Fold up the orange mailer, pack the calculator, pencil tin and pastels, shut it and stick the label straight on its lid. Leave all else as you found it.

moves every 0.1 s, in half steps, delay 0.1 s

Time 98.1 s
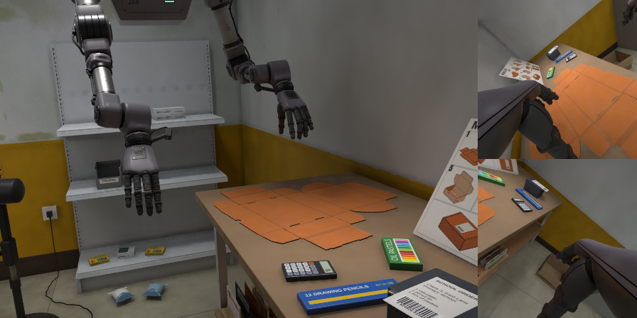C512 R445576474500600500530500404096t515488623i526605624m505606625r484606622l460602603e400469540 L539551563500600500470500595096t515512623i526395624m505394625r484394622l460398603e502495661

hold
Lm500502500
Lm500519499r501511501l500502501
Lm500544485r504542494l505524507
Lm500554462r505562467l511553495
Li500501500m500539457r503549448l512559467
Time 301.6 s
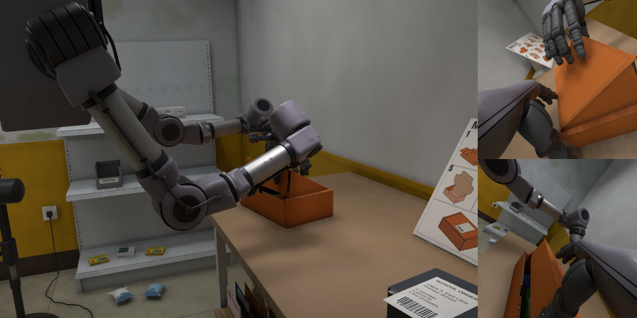C512 R522567511498594534494466594096t517487622i526606624m505606626r484606622l461601604e469563432 L534580547505600494434507575096t515512623i526393624m505394625r484394622l460398603e443542547

Li500504501
hold
Rt496504500
Li499505502
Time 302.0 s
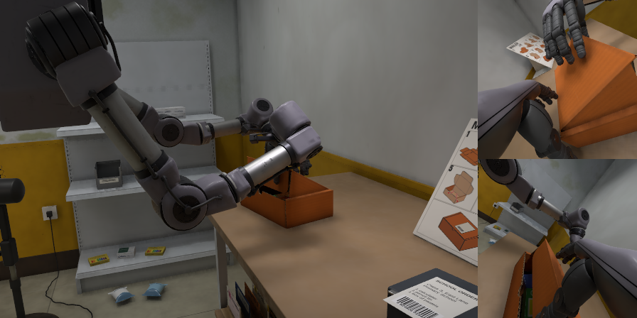C512 R522567511498594534494466594096t516489622i526606624m505606626r484606622l461601604e469563432 L534580547505600494434508575096t515512623i526393623m505394625r484394622l460398603e443542547

Rt496504500
Rt496503501 Li499506502
hold
Rt496503501 Li499506502
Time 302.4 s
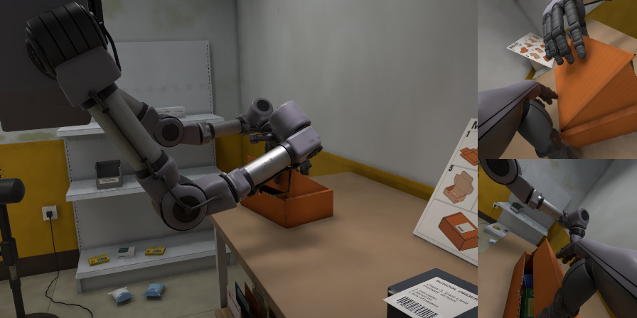C512 R522567511498594535494465594096t516489622i526606624m505606626r484606622l461601604e469563432 L534580547505600494434508575096t515512623i526393624m505394625r484394622l460398603e443542547

Li499507502
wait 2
Li499508502
hold
Li499509503
Li499510503
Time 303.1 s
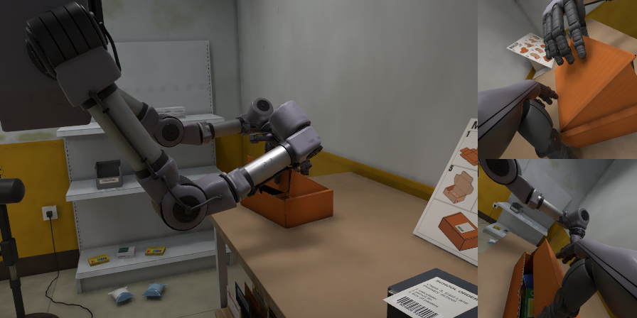C512 R522567511498594535494465594096t515489623i526606624m505606626r484606622l461601604e469563432 L534580547505600494434508575096t515512623i526393624m505394625r484394622l460398603e443542547

Li499512503
Li499513503
Li499514504
Li499514504
hold
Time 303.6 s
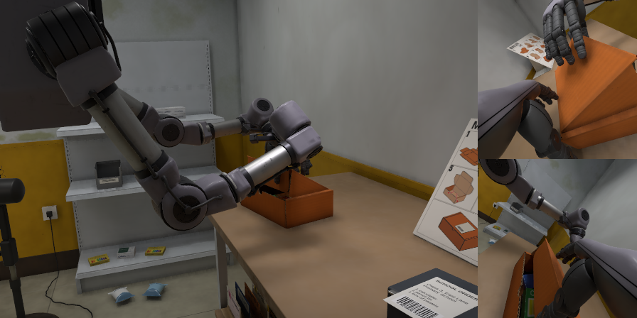C512 R522567511498594535494465594096t515490623i526606624m505606626r484606622l461601604e469563432 L534580547505600494434508575096t515512623i526395624m505394625r484394622l460398603e443542547

L492514500
hold
R501502502
hold
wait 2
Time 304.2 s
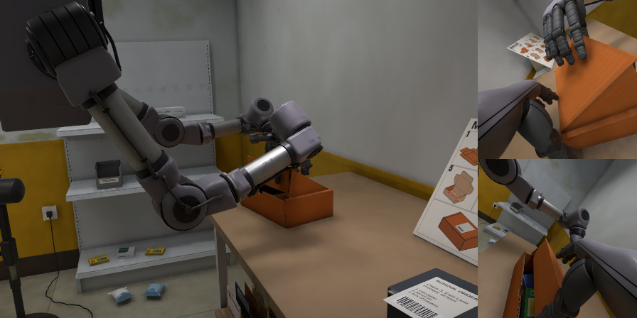C512 R522567511498594534494465594096t515491623i526606624m505606626r484606622l461601604e469563432 L534580547505600494434508574096t515512623i526396625m505394625r484394622l460398603e443542547

Rt497502500
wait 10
Rt498503500
hold
R496506499t498502500
R489518497502498501500
R486526494504500501500
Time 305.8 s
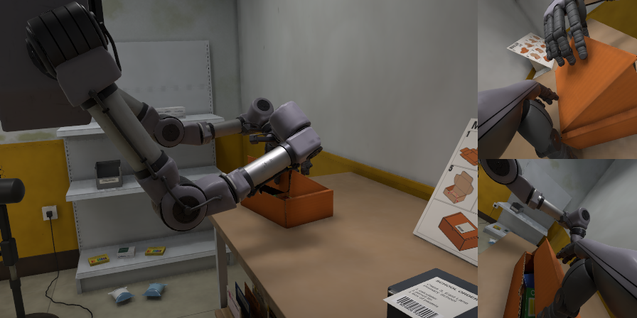C512 R521568511497594535494465593096t515491623i526606624m505606626r484606622l461601604e468564431 L534580547505600494434508575096t515512623i526396625m505394625r484394622l460398603e443542547

R487526491504504499500
R487524491498508501500
R487520489492510500500
R490522486487514499500i500498501
